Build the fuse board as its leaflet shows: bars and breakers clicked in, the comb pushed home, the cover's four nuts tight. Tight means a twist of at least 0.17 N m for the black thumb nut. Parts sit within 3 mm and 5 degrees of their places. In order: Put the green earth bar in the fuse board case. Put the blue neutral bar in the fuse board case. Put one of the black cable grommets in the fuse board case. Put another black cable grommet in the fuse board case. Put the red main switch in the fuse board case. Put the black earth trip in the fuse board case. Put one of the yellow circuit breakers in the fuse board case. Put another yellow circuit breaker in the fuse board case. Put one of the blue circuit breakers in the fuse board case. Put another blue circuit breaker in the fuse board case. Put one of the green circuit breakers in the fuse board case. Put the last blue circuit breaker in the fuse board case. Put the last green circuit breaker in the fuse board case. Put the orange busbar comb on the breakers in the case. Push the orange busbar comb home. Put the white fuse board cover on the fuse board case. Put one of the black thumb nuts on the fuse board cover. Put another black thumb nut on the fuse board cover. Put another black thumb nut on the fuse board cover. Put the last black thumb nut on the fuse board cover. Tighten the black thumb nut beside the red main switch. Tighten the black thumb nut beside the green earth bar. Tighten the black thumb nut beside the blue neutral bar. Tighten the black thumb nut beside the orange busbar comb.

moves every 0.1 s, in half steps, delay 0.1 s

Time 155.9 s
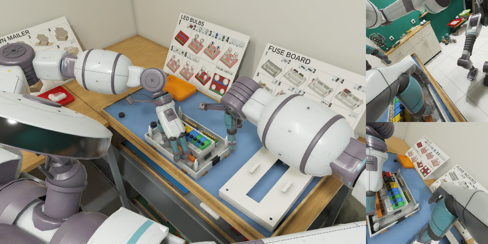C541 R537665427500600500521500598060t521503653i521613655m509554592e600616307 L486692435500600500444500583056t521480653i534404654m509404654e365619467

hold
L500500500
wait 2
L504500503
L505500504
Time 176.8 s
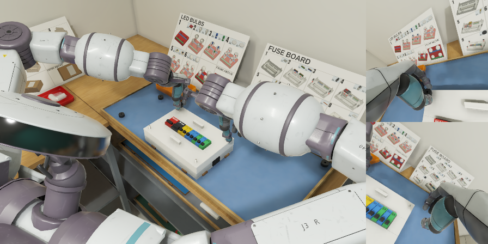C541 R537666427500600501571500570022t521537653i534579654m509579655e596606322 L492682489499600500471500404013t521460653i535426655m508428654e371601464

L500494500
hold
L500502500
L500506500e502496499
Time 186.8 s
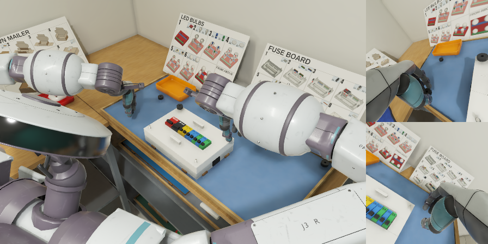C541 R537666427500600500571500570022t521537653i534579654m509579655e596606322 L447682479498600500499500400014t521459653i534423654m508425654e334613455

L575474419497536499500e547476516
L564484431497532499500e541482515
L542496454497522499500
L521504476499512498500
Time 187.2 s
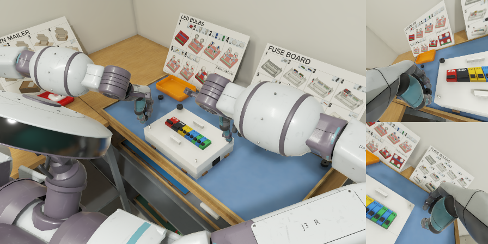C541 R537666427500600500571500570022t521537653i534579654m509579655e596605322 L462678463498600501474500404014t521459653i534423654m508425654e343608458

L509506491
hold
hold
hold
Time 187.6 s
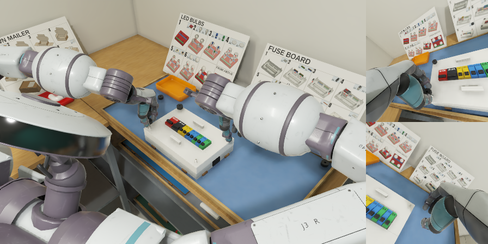C541 R537666428500600500571500570022t521537653i534579654m509579655e596606322 L464678462499600500470500404014t521459653i534423654m508425654e344609459

L500502500
L498504501
L498506501
L500508500
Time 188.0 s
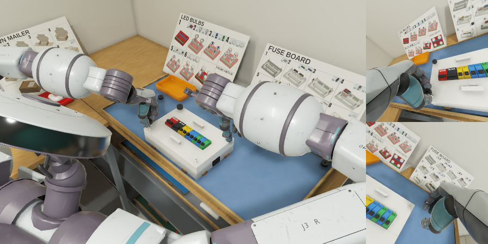C541 R537666427500600500571500570022t521537653i534579654m509579655e596606322 L463679462499600500470500404014t521459653i534423654m508425654e343609459

L500512500
L500514500
L501514502
L500510500
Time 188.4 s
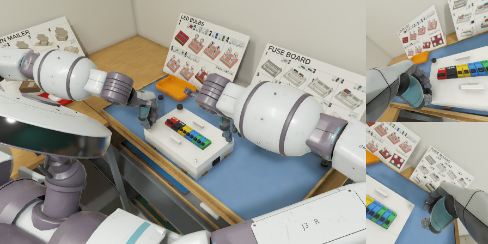C541 R537666427500600500571500570022t521537653i534579654m509579655e596606322 L464681462499600500470500404014t521459653i534423654m508425654e343611459

L500506500
hold
Lt501484495i498509497m500509496
hold
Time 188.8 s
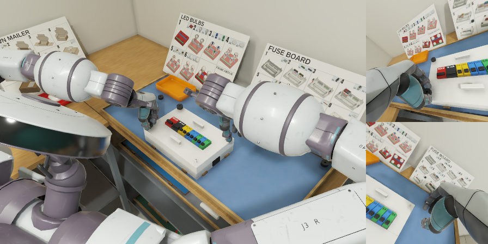C541 R537666427500600500571500570022t521537653i534579654m509579655e596606322 L464683462499600500470500404014t521459653i534423654m508425654e344611459

hold
L500504500
L500506500500506500500
L500504500500538500500e456510484
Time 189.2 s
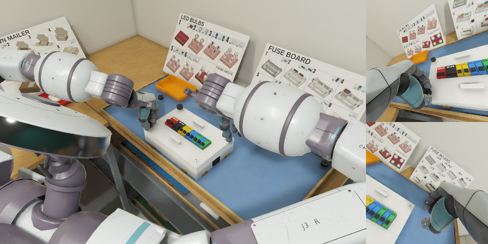C541 R537666427500600500571500570022t521537653i534579654m509579655e596606322 L464683462499600500470500405014t521459653i533424654m508425654e344611459

L501500502500574500500
L499498503500588500500e419524465
L500498504499584498500e436512468
L501500502497578499500e453500475
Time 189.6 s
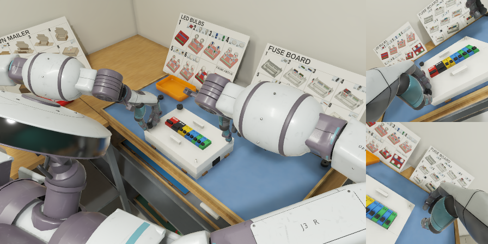C541 R537666427500600501571500570022t521537653i534579654m509579655e596606322 L463683462498600501422499437014t521459653i533424654m508426654e329615453

L501500502497574499500
L503500501498570496500
L503500501498566496500
L502500499499566498500
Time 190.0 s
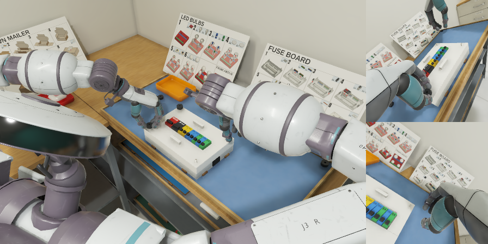C541 R537666427500600501571500570022t521537653i534579654m509579655e596606322 L463683462499600501401499484014t521460653i533424654m508426654e325617451

L502502499498568501500
L502504499498566501500
L502502499497544499500
Lt500482495i499507498m500506497
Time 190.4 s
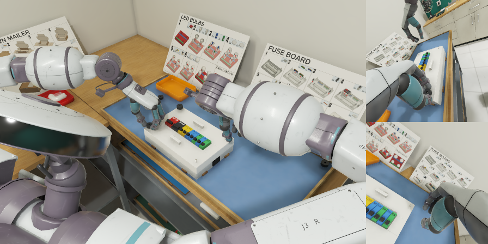C541 R537666427500600500571500570022t521537653i534579654m509579655e596605322 L464684462500600502403500525014t521460653i533424654m508426654e328621453

hold
hold
R506494495 Lt501486496i499506498m500505498
R515488486e509520478 Lt501495498i500502499m500502499
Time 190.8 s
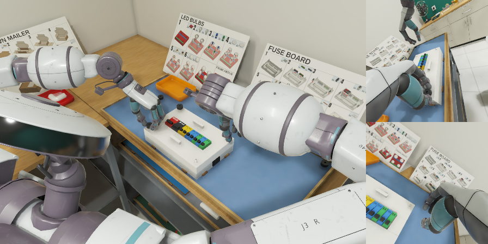C541 R537666427500600500571500570022t521537653i534579654m509579655e596605322 L463684462500600501404500528014t519460653i533424654m508426654e329622454

R532486466e515532450 Lt501500500i500499500m500501500
R550490445e514536423 L502500499m500501500
R567492430e514538392 L500490500499498503500t500500501m500499500
R573496420e508538375 L500478504501494502500t500500499i500499500
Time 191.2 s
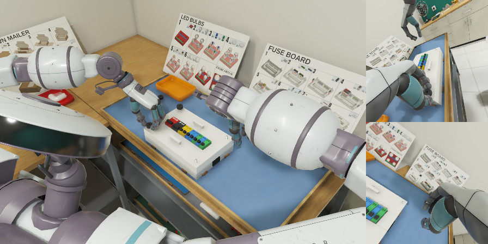C541 R547663417500600501571499570022t521537653i534579654m509579655e599613306 L464683463500600501404500527018t520462654i534423654m508425654e329622454

R576498416e501548371 L502466517500482500500t500501499i500498500m500498499
R574500417e494560379 L502464530500466500500t500507499i500494500m500494500
R567508430 L503478550500446500500t500510500i500490500m500490500
R554514443 L505492563500432500500i500491501m500491501e494476492
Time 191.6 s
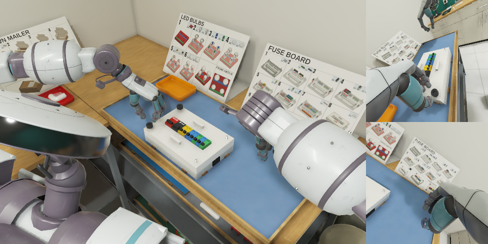C541 R563663400500600501571499570022t521537653i534579654m509579655e599624279 L464677469500600501400500503030t520468653i534416654m508418654e327618453

R534514465 L505498572500426500500t501504501i500496501e503474496
R518512482 L506500573502424499500t501501500e512472501
R506508495 L506502573502424499500i500501500e522478507
R502504499 L506500573502424499500e531476511
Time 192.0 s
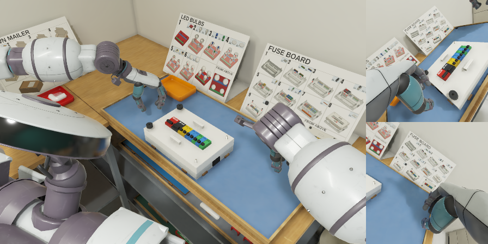C541 R568665394500600501571500570022t521537653i534579654m509579655e597628271 L465677482499600499410499456038t521471653i534412655m508413654e328614452

L506500573503424501500m501499500
L507500571503424501500
L507502571503424501500
L506500573504424503500e576476526
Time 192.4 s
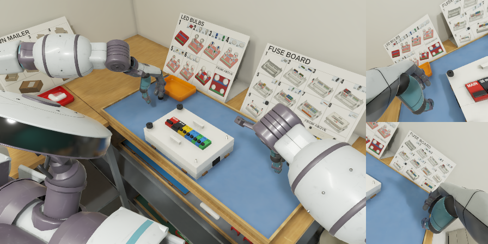C541 R568666394500600500571500570022t521537653i534579654m509579655e597628271 L466676500500600498453499412038t521471653i534412655m509412654e340609457

L506500573504422503500e583472525
L508500572504422503500e592476525
L508502572504424503500e598482524
L508502572502426504500e597492522
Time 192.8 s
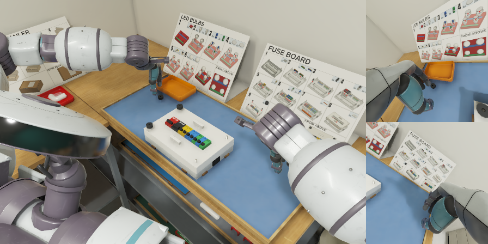C541 R568666394500600500571500570022t521537653i534579654m509579655e597628271 L467676515500600499508499400038t521471653i534412655m509412654e357605462

L507508566502430504500e595496519
L506518555502438504500e587506516
L505534540502456504500e565518514
L503552523501474502500e544524511
